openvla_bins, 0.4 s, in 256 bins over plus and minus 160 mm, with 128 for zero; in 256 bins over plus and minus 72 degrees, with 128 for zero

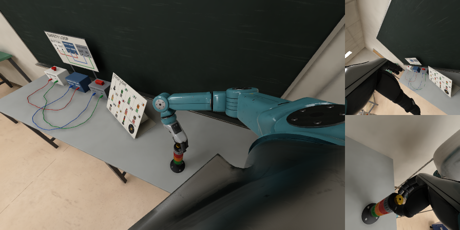R 30 138 649, -1 66 75, 54 64 -56, 32, tips 15 23 124, 24 70 125, 6 70 125. L -149 -267 33, -12 52 85, 60 72 -35, 96, tips 15 12 123, 21 -106 124, 4 -106 125. Base. Camera 827, 0 -66 -75

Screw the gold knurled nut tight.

128 128 128 128 89 84 86 128 128 128 128 128 128 128 128 128 128 128 128 128 128 128 255 128 128 128 128 128 128 128 128 128 128 128 128
